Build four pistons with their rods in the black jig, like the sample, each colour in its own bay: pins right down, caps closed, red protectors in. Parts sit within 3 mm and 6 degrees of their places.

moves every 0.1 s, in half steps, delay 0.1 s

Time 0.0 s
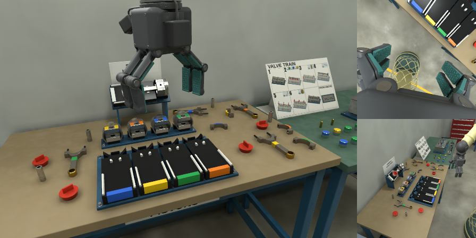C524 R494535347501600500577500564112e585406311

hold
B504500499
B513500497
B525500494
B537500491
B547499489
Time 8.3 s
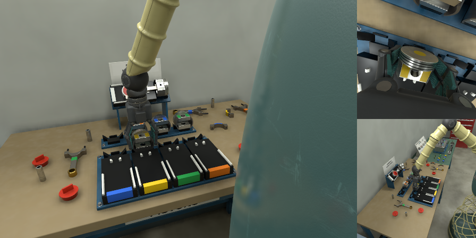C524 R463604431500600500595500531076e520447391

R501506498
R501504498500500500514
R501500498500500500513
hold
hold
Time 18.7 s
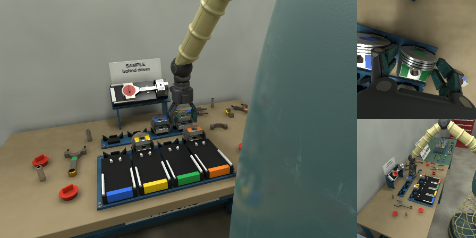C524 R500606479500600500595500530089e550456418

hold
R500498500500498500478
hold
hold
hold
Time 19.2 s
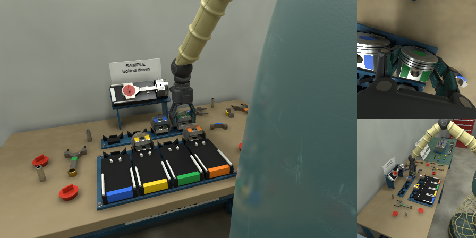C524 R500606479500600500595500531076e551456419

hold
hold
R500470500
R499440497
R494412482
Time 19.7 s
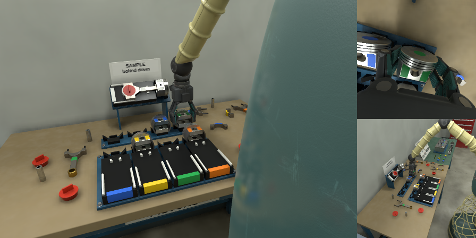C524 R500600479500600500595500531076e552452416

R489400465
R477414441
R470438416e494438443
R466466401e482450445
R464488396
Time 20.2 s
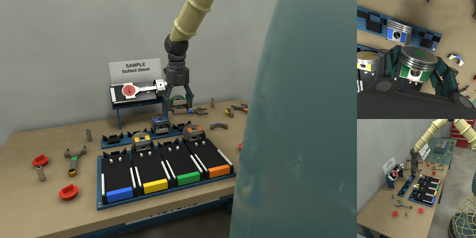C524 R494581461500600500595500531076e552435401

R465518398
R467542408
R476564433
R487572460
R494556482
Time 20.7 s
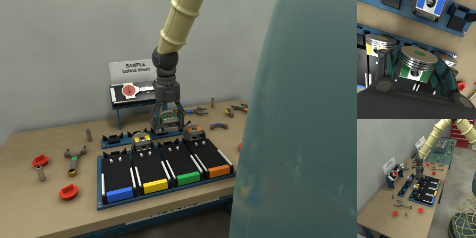C524 R487594440500600500595500531076e538436395

R498530495
R501510498
hold
hold
hold
R500508500
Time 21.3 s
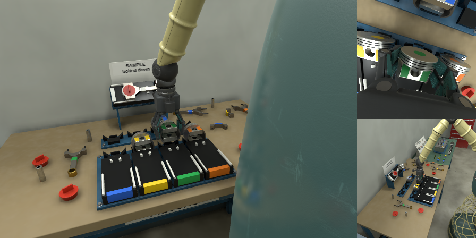C524 R487598439500600500595500531076e537439397

R500518500
R498526499
R498526499
R501520498
R502510496
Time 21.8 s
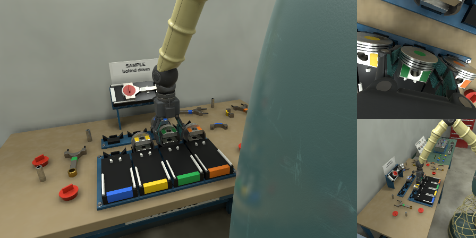C524 R487604439500600500595500531076e534443399

hold
R501502498500500500514
R500500500500500500513
hold
hold
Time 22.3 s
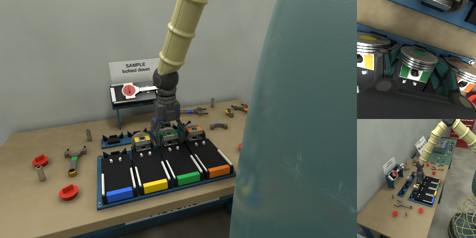C524 R487606439500600500595500531088e533444399

R499500497
hold
hold
hold
R500470500
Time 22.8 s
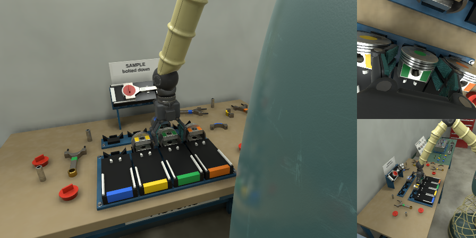C524 R487606439500600500595500531089e533443399

R498440504
R493426527
R482432558e534486508
R470454592e524516532
R464480611
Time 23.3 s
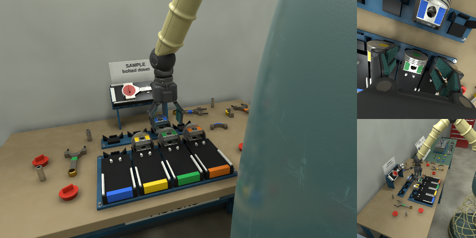C524 R484590447500600500595500531089e540437397

R466494607500502500500
R473498591
R483504556
R492512525
R497510507
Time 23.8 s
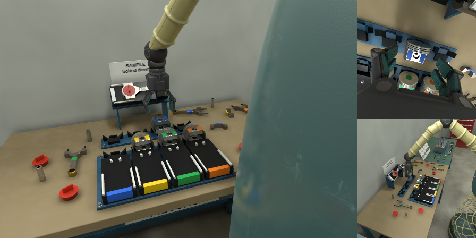C524 R476590470500600499595500531089e539450408

hold
hold
hold
hold
R500524500
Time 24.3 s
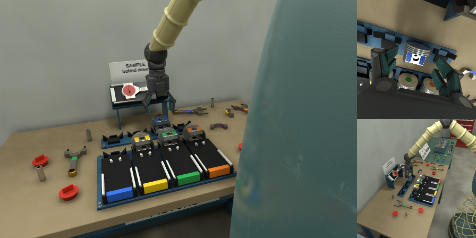C524 R476590471500600500595500531089e539450408

R500550500500498500500
R500564500
R497560501
R498544499
R500526500
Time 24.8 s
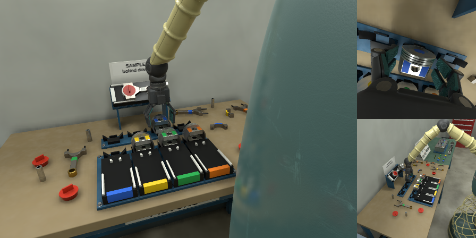C524 R476605471500600500595500531089e535459412

R501510498
hold
hold
R500500500500500500478
R500500500
hold
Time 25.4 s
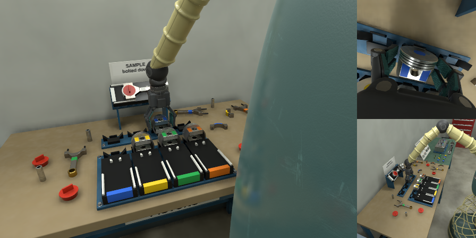C524 R476606471500600500595500531089e535460413

hold
hold
hold
R498470499
R496440494
R477422471e507448468
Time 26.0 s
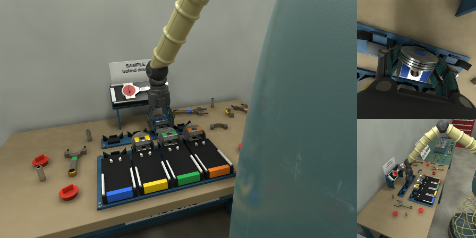C524 R476602471500600500595500531076e536456411

R457424443e491448455
R442438426e473454445
R434452420e465462444
R433462417e461470444
R432468415e461476444
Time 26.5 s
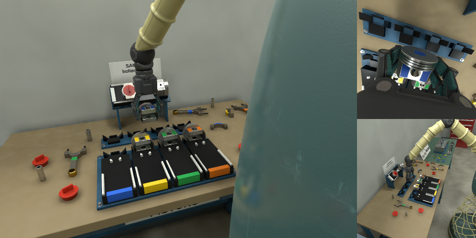C524 R464587456500600500595500531076e531445399

R431476412e458482445
R429488411e456490449
R432512415
R439536424
R455560446
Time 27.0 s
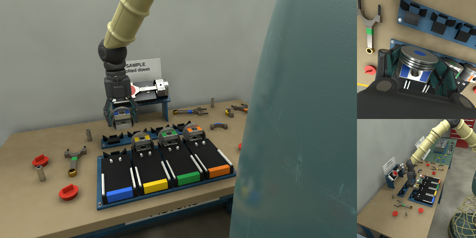C524 R444584429500600500595500531076e515443382

R475572468
R490556487
R499530497
R501510498
hold
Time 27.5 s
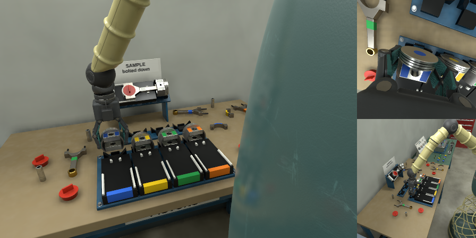C524 R439598423500600500595500531076e509450382

hold
hold
hold
hold
R502510501
R504522500
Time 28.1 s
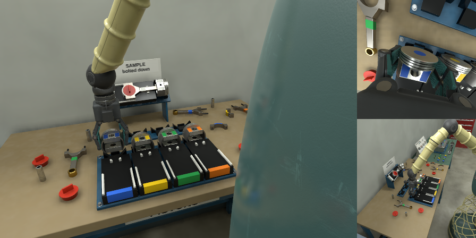C524 R439598423500600500595500531076e509451382

R504528500
R502524501
R501518498
R501512498
R501506498
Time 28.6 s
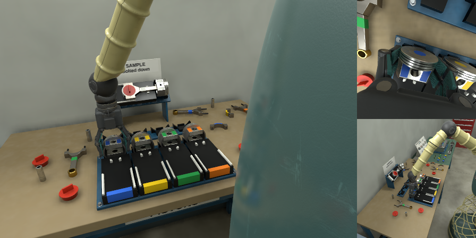C524 R440606423500600500595500531076e506455384

R501502498500500500514
R501500498500500500513
hold
hold
hold
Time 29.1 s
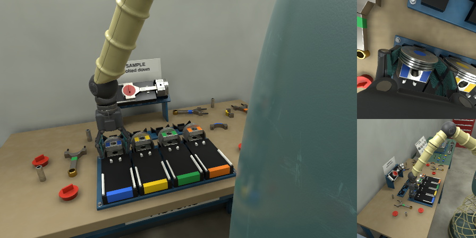C524 R439606423500600500595500531076e506455384

hold
hold
hold
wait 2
R500482500
R500464500
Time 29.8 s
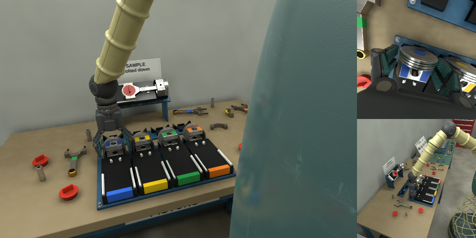C524 R440605423500600500595500531089e507454384

R498442499
R488432497
R452444495
R412472491e477526499
R391492491e470550515
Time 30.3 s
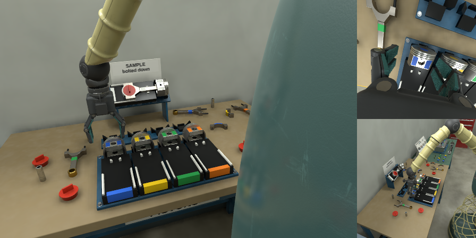C524 R429591422500600500595500531089e507450380

R390502493e468564524
R400516490e469574528
R412530491501500503460e467580527
R437546495501500503460e477574529
R464552498501500503460e485560526
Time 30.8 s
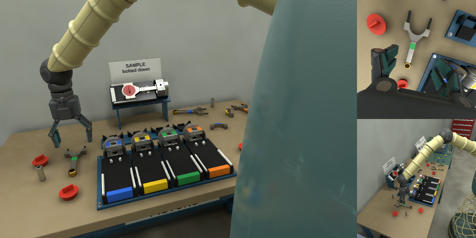C524 R405595420500600500595500531083e499466386

R487538501499500502470e491536516
R498520499e496516505
R501510498e499506502
Re500502500
hold
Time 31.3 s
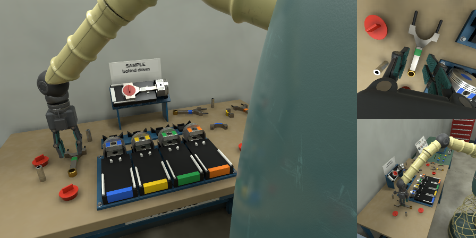C524 R402603419500600499595500531044e497476389

hold
hold
R502524501
R504546502500498500500
R503546499
R501528498
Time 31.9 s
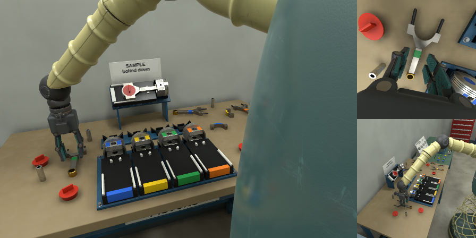C524 R403609420500600499595500532044e495480390

R501510498
hold
R500500500502500501466
hold
hold
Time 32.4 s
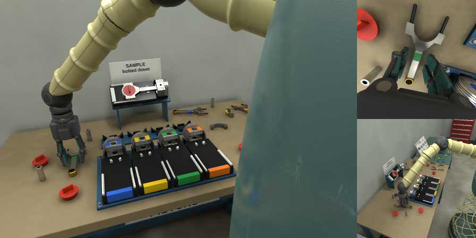C524 R403612420500600500595500532039e495481390

hold
hold
hold
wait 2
R504474500500496500500
R513450499500488500500e523462507
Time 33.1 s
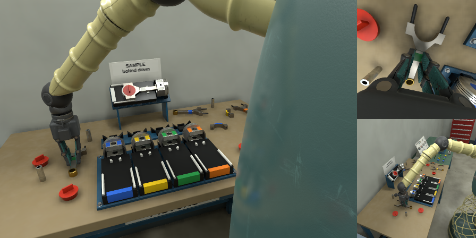C524 R403611419500600500595500533018e495481389

R531430498500472500500e541442515
R546426493500456500500e553434522
R552430496501446498500
R554440495499442497500
R557448494499438497500
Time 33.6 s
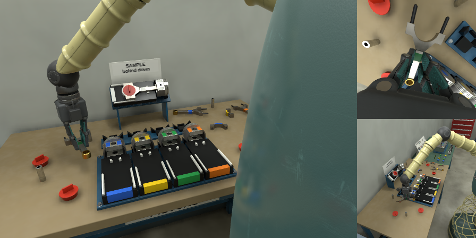C524 R414594419500600501576500565018e506466394

R559452494500436500500
R563460494500434500500
R565468495501432498500e572474539
R563476494501432498500
R565482495498432499500
